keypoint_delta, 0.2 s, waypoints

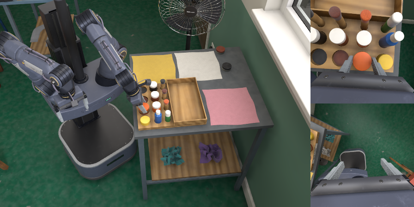R -363 1022 828, 0 100 0, -80 0 -60, 110. L -69 1186 999, 36 93 3, 9 -1 -100, 55. Base. Camera 1238, -1 76 65, 100 1 0

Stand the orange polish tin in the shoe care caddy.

R500500500500500500500500500 L501502499499502507500500497 B500500500
